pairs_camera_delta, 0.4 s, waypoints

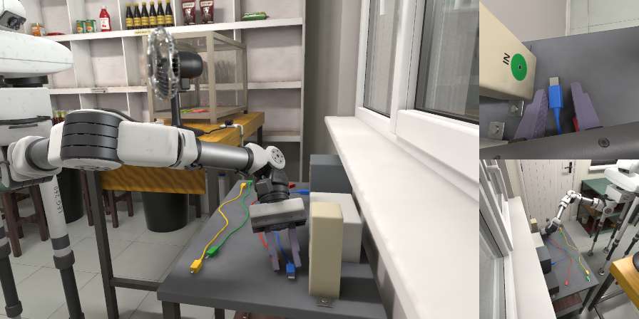R 90 201 592, 12 87 -49, -99 16 3, 30. Base. Camera 1095, -3 -97 -23

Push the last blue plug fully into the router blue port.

position x=-8 y=+4 z=+1 rotation rx=+0.1 ry=-1.8 rz=+7.4 grip=-1 | base forward=+0 left=+0 turn_left=+0.0
